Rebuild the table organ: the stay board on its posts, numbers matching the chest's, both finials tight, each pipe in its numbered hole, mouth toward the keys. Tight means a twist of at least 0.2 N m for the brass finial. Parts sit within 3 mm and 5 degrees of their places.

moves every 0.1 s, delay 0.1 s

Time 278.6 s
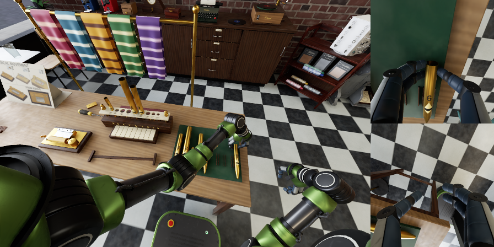C552 R615674297509600504523501403039t500471645i512528646m488527646e553658231 L573685351500600500599500483018t500516644i512482646m488482646e492633296 E511552

L465463504508500498500
L451464506511500498500
L441467508514500497500
L437468509515500497500
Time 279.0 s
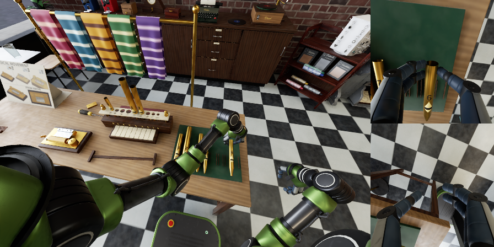C552 R615674297509600504523501403039t500471645i512528646m488527646e553658231 L562674353502599510599499483018t500516644i512482646m488482646e485639293 E511552

L436468509515500498500
L436468508515500498500
L436469509515500498500
L435469509515500498500
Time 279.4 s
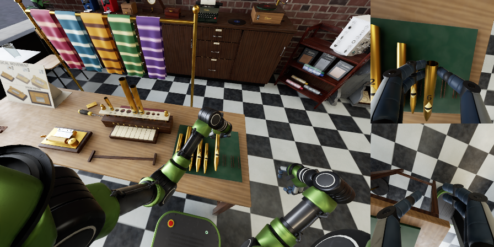C552 R615674297509600504523501403039t500471645i512528646m488527646e554658231 L542663357506596527598499483018t500516644i512482646m488482646e473648286 E511552

L435469509515500498500
L436469509514500498500
L436469509514500498500
L436469509515500498500
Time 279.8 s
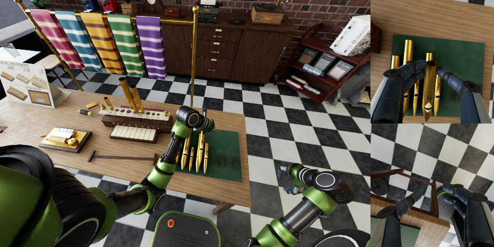C552 R615674297509600504523501403039t500471645i512528646m488527646e554658231 L518652361510589545598498482018t500516644i512482646m488482646e460653279 E511552

L436469509515500498500t500475488m500524489
L437469509515500498500
L437469509515500498500
L437470509515500498500
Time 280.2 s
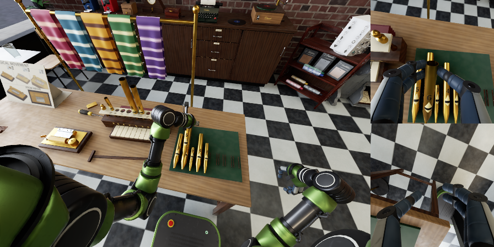C552 R615674297509600504523501403039t500471645i512528646m488527646e554658231 L497641365513579559598498481018t500516644i512482646m488482646e453655275 E511552

L437469509515500498500
L437469509515500498500
L437469509515500498500
L437470509515500498500
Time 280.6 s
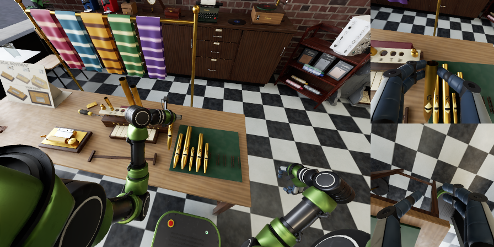C552 R615674298509600504523501403039t500471645i512528646m488527646e554658231 L479632369515569571598498481018t500516644i512482646m488482646e448656273 E511552

L436471509515500498500
L436471510515500498500
L436473512515500498500
L436474513516500497500
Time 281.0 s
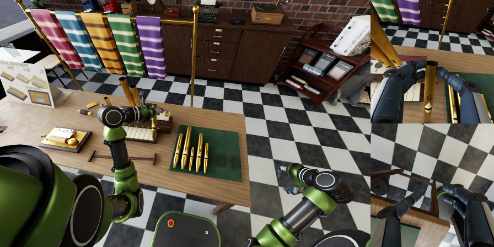C552 R615674298509600504523501403039t500471645i512528646m488527646e554658231 L458622373518556581598499480018t500516644i512482646m488482646e443656274 E511552

L436476515516500497500
L435479516516500497500
L435481519516500497500
L435484521516499497500
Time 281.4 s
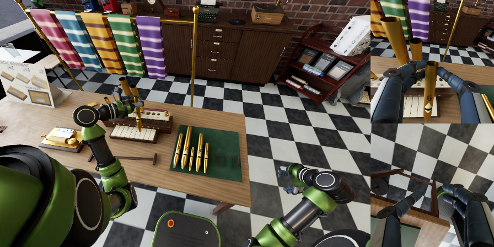C552 R616674298509600504523501403039t500471645i512528646m488527646e554658231 L437615379520539590598499479018t500516644i512482646m488482646e436654277 E511552

L435488524516499497500
L436492526517499497500
L437495528517500498500
L437497530516500497500
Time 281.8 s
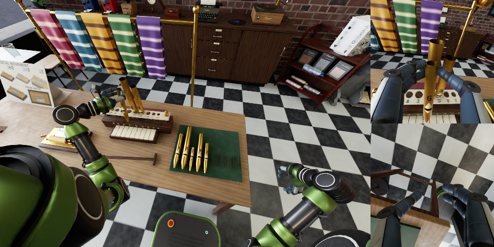C552 R616674298509600504523501403039t500471645i512528646m488527646e554658231 L416610387522521595598499478018t500516644i512482646m488482646e427652281 E511552

L437498531516500497500
L441499529515499497500t500476489i500524490
L458499520511499498500
L477499510
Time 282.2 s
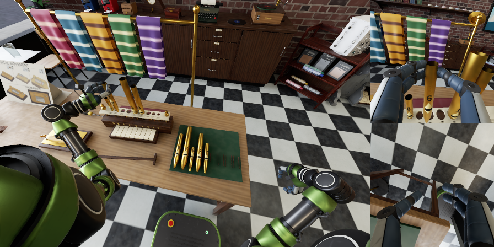C552 R616674297509600504523501403039t500471645i512528646m488527646e554658231 L394610399522502597597499478018t500516644i512482646m488482646e416645289 E511552

hold
hold
hold
hold
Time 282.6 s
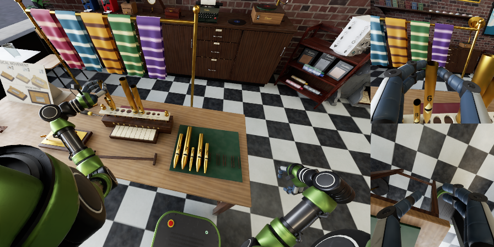C552 R616674297509600504523501403039t500471645i512528646m488527646e554658231 L392610400522500598598499478018t500516644i512482646m488482646e414645290 E511552

hold
hold
L503498498
hold
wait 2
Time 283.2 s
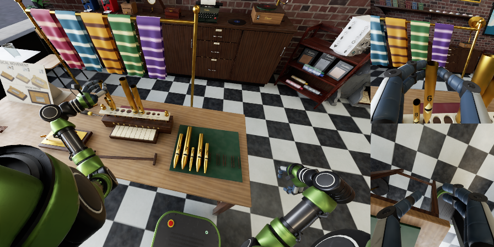C552 R616674297509600503523501403039t500471645i512528646m488527646e554658231 L392610400522500598598499478018t500517644i512482646m488482646e415645290 E511552

hold
L502501503
L503505507500501501500
L503513507
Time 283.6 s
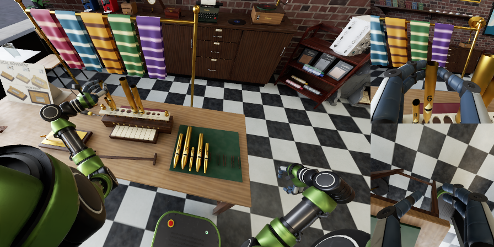C552 R616674297509600504523501403039t500471645i512528646m488527646e554658231 L393610400522500598598499478018t500517644i512482646m488482646e415645290 E511552

L502521504
L501531500
L500537499
L500536498
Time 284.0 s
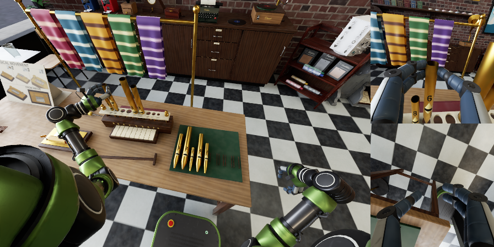C552 R616674297509600503523501403039t500471645i512528646m488527646e554658231 L393618402523500597597500477018t500517644i512482646m488482646e416645289 E511552

L500531499
L501522499
L501515499
L501509499
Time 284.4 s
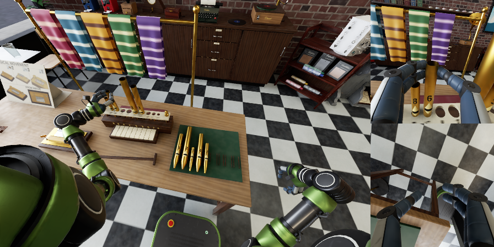C552 R616674297509600504523501403039t500471645i512528646m488527646e554658231 L393628402523500597597500477018t500517644i512482646m488482646e418647287 E511552

L501506498
hold
hold
L500501499
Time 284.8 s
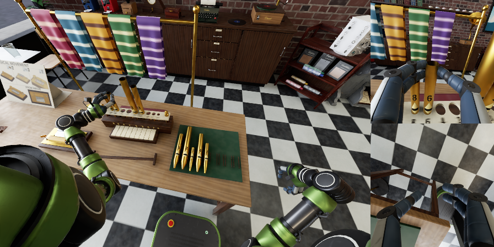C552 R616674298509600504523501403039t500471645i512528646m488527646e554658231 L393630402523500597597500477018t500517644i512482646m488482646e418647287 E511552

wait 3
L500500499t500487495i500512495m500513495
Lt500499500i500501500m500501500
Lt500501500i500499500m500499500
Lt500502500i500497500m500497500
